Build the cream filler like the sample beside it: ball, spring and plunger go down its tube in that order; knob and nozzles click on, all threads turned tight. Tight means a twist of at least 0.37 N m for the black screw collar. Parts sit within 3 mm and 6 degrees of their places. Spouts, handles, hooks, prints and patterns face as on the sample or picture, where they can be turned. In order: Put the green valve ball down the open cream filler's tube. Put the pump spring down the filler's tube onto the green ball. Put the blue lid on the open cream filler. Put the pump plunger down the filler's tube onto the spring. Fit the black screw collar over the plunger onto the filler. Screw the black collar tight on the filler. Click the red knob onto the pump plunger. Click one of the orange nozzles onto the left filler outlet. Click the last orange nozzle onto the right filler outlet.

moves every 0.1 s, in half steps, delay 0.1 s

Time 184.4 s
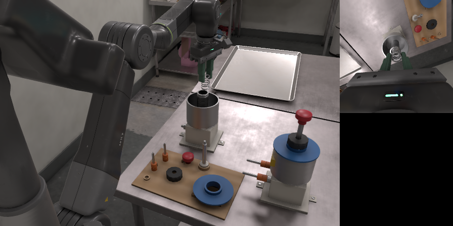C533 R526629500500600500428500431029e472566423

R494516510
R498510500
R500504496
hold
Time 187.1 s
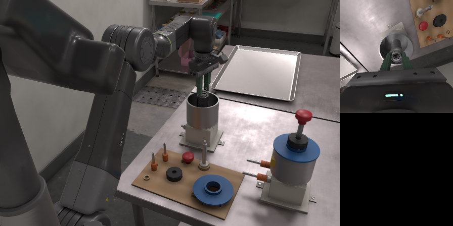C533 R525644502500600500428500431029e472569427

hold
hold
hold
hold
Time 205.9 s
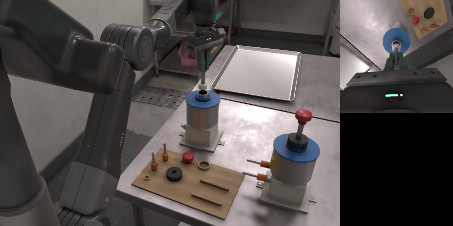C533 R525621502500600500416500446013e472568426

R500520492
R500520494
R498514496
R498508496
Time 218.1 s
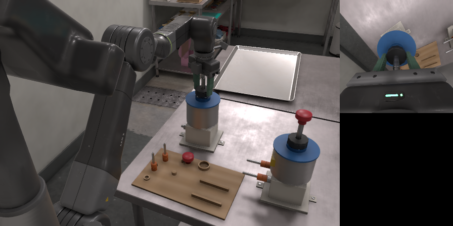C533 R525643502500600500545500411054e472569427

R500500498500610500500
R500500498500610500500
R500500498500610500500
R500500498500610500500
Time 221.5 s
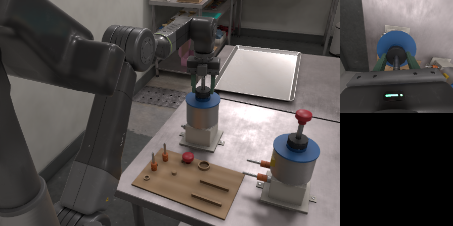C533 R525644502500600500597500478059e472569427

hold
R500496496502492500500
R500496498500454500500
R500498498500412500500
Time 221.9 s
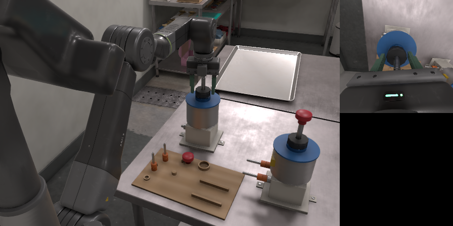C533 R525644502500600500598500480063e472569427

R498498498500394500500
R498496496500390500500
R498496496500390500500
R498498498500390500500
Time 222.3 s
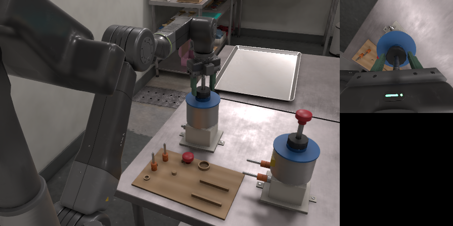C533 R525644502500600500580500560063e472569427

R498498498500390500500
R498498498500390500500
R500498496500390500500
R500498496500390500500
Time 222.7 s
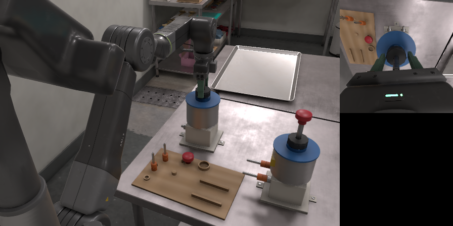C533 R525644502500600500509500600063e472569427

R498498498500390500500
R498498498500390500500
R498498498500390500500
R498498496500390500500
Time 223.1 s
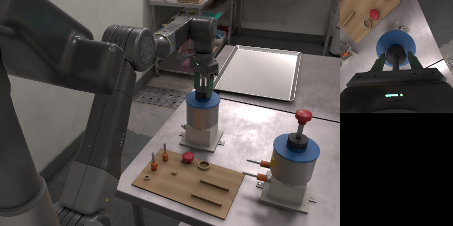C533 R525644502500600500432500574063e472569427

R498498496500390500500
R500498498500390500500
R500498498500390500500
R498498498500390500500
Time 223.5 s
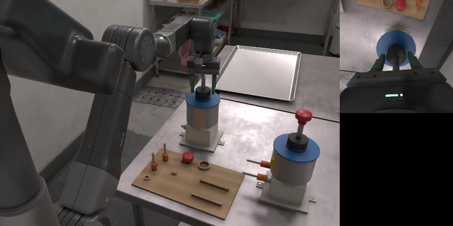C533 R525644502500600500400500510063e472569427

R498496496500390500500
R498496496500390500500
R498498498500390500500
R498498498502390500500
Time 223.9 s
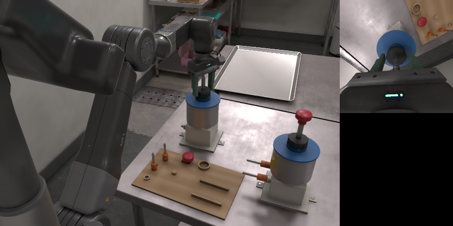C533 R525644502500600500433499426063e472570427

R498498498502390500500
R500498496500390498500
R500498498500388498500
R498498498500388500500
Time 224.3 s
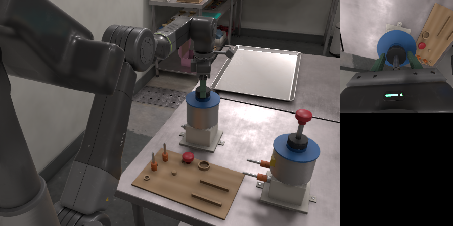C533 R525644502500600500500500400063e472569427

R498498496500390500500
R498498496500398500500
R498496498500436500500
hold
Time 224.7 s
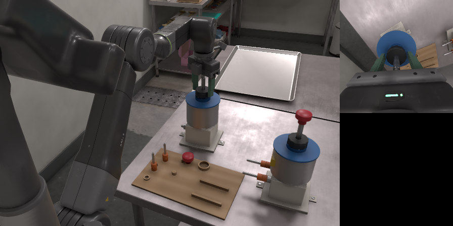C533 R525644502500600500573500432063e472569427

hold
R500498496500500500486
hold
hold
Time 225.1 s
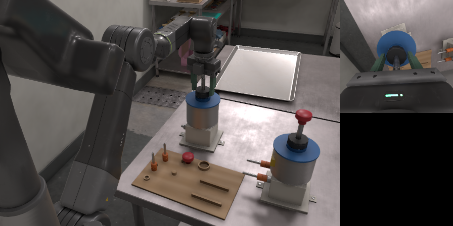C533 R525644502500600500580500439063e472569427

R498498498
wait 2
R498498498502508500492
R498498498502546500500
R498498498500588500500
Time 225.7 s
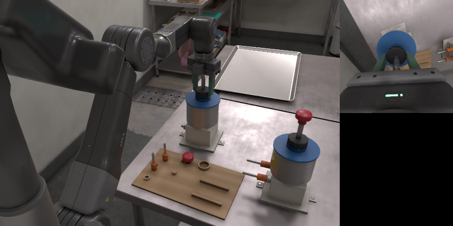C533 R525644502500600500578500438055e472569427

R498500498502606500500
R498500498502610500500
R498500498500610500500
R498500498500610500500
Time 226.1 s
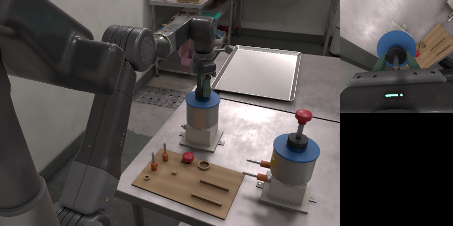C533 R525644502500600500516500401054e472569427

R498500498502610500500
R498500498502610500500
R498500498500610500500
R498500498500612500500
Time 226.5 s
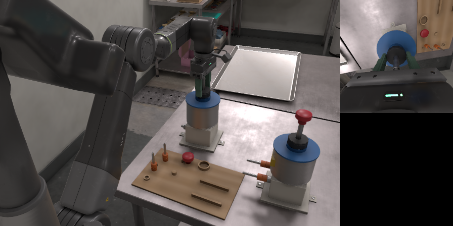C533 R525644502500600500438500422054e472569427

R498500498502612500500
R498500498500610500500
R498500498500610500500
R498500498500610498500
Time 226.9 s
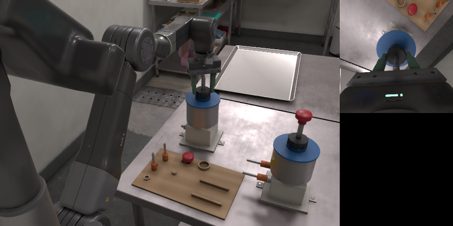C533 R525644502500600500400500505054e472569427

R498500498500610500500
R498500498500610500500
R500500498500610498500
R500500498500610500500
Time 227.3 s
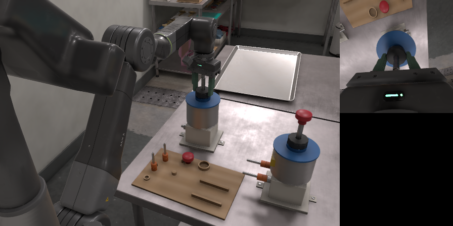C533 R525644502500600500429500570054e472569427

R500500498500610500500
R500500498500610500500
R500500498500610500500
R498500498500612500500
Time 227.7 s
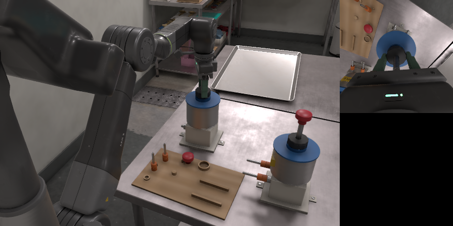C533 R525644502500600500514500599054e472569427

R498500498500612500500
R498500498500610500500
R500500498500610500500
R500500498500610500500
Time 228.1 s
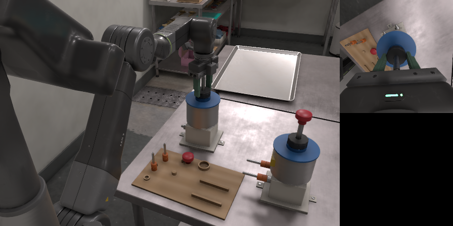C533 R525644502500600500583500555054e472569427

R498500498500610500500
R498498498500602500500
R498498498500564500500
hold
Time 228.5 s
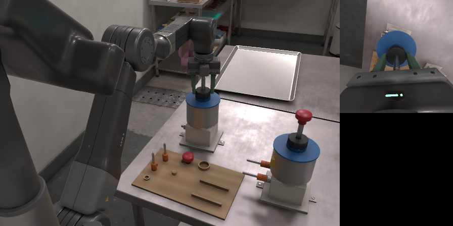C533 R525645502500600500599500488054e472569427

R498498498500504500500
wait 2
R498498498500500500510
R498498498500500500509
hold
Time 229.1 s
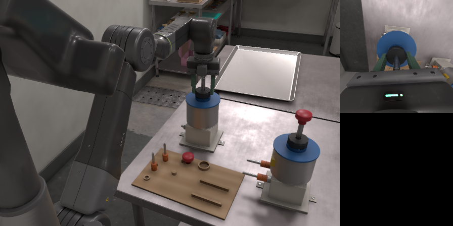C533 R525645502500600500597500478054e472569427

hold
hold
hold
R500498496500492500500
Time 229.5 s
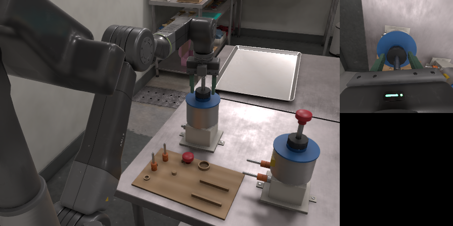C533 R525645502500600500598500478064e472569427

R500498496500454500500
R498498496500414500500
R498498498500396500500
R498498498500394500500
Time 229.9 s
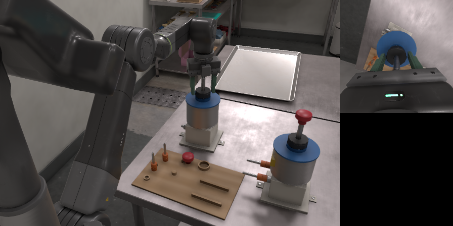C533 R525645502500600500598500521063e472569427

R500498498500394500500
R500498496500392500500
R498498496500392500500
R498498498500392500500
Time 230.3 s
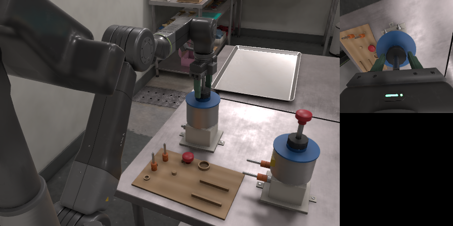C533 R525645502500600500543500590063e472569427

R498498498500392500500
R498498498500394500500
R498498496500394500500
R500498496500392500500
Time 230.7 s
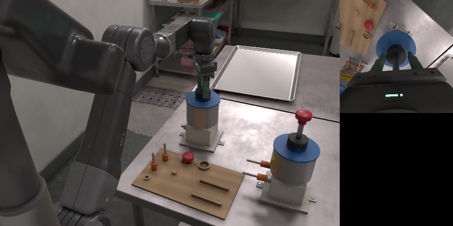C533 R525645502500600500473500596063e472569427

R500498498500392500500
R498498498500392500500
R498498498500392500500
R498496496500394500500
